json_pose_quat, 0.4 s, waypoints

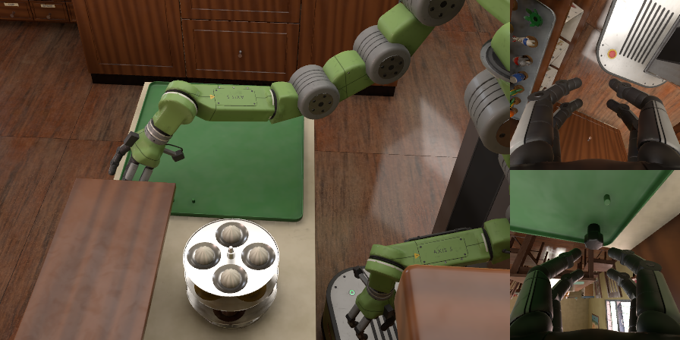R 777 -77 890, 61 9 -79, -15 99 0, 38, tips 19 -27 147, 18 27 147, -18 27 147, -18 -27 147. L 213 188 595, 0 0 -100, -94 -34 0, 39, tips 18 27 147, 18 -27 147, -18 -27 147, -18 27 147. Base. Camera 585 917 1889, -8 -70 -71, -99 11 1
{"right": {"position": [0.777, -0.077, 0.890], "rotation": [0.325, -0.073, 0.943, 0.024], "gripper": 0.038, "thumb": [0.019, -0.027, 0.147], "index": [0.018, 0.027, 0.147], "middle": [-0.018, 0.027, 0.147], "ring": [-0.018, -0.027, 0.147]}, "left": {"position": [0.213, 0.188, 0.595], "rotation": [0.001, 0.818, -0.575, 0.000], "gripper": 0.039, "thumb": [0.018, 0.027, 0.147], "index": [0.018, -0.027, 0.147], "middle": [-0.018, -0.027, 0.147], "ring": [-0.018, 0.027, 0.147]}, "base": [0.000, 0.000, 0.000]}

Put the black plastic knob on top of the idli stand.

{"right": {"position": [0.777, -0.076, 0.869], "rotation": [0.325, -0.079, 0.942, 0.027]}, "left": {"thumb": [0.018, 0.028, 0.147], "index": [0.018, -0.028, 0.147], "middle": [-0.018, -0.028, 0.147], "ring": [-0.018, 0.028, 0.147]}}
